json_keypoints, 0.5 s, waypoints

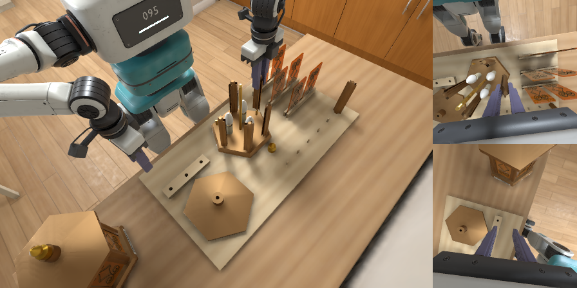R 373 -260 213, 0 0 -100, -98 -18 0, 44. L 391 186 203, 0 0 -100, -5 100 0, 20. Base. Camera 763 -265 781, -43 29 -85, 66 75 -8
{"right": {"points": [372.7, -260.0, 333.3, 403.8, -254.3, 213.2, 341.2, -266.0, 213.3]}, "left": {"points": [391.6, 186.3, 322.9, 390.3, 206.2, 202.9, 392.4, 166.6, 202.9]}, "base": [0.0, 0.0, 0.000]}

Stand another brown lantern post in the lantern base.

{"right": {"points": [372.2, -259.9, 333.4, 403.6, -254.4, 213.4, 340.9, -266.0, 213.4]}, "left": {"points": [393.4, 185.7, 317.5, 392.5, 200.5, 197.5, 394.1, 170.8, 197.5]}, "base": [-0.2, 0.0, 0.000]}
